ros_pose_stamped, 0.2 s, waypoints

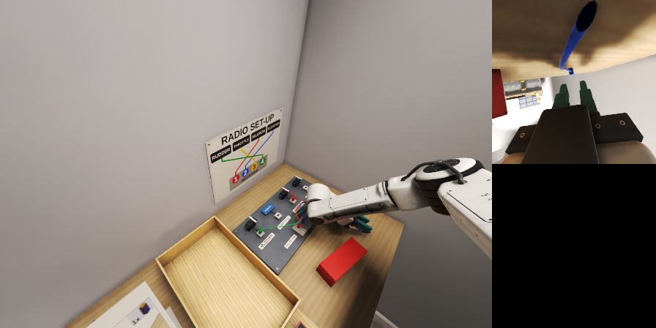R 478 -474 45, -74 -47 -48, 53 -85 0, 24. Base. Head -45 38. Camera 504 134 654, 56 -55 -61, -70 -71 0
pose: {position: {x: 0.4781, y: -0.4739, z: 0.0453}, orientation: {x: 0.826, y: 0.239, z: -0.490, w: 0.142}}
gripper: {position: 0.0239}
base: {forward: 0.0000, left: 0.0000, turn_left: 0.000}
head: {pan: -0.778, tilt: 0.661}

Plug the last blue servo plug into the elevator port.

pose: {position: {x: 0.4718, y: -0.4776, z: 0.0260}, orientation: {x: 0.826, y: 0.239, z: -0.490, w: 0.142}}
gripper: {position: 0.0189}
base: {forward: 0.0001, left: -0.0001, turn_left: 0.000}
head: {pan: -0.776, tilt: 0.662}
